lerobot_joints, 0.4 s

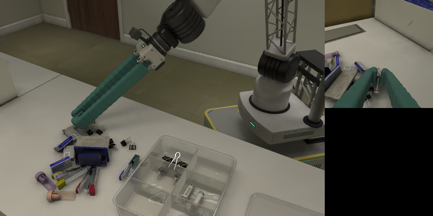R joints -32 19 107 -70 25 89, 975 391 51, 76 1 -65, 2 -100 1, 11. Torso joints 61. Camera 900 1154 592, -18 -80 -57, -98 22 0
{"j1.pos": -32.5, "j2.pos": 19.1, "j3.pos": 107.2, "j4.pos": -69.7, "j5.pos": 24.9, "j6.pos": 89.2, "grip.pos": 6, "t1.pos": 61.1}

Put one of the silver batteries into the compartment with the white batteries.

{"j1.pos": -33.5, "j2.pos": 15.4, "j3.pos": 104.6, "j4.pos": -53.0, "j5.pos": 23.9, "j6.pos": 68.3, "grip.pos": 4, "t1.pos": 61.0}
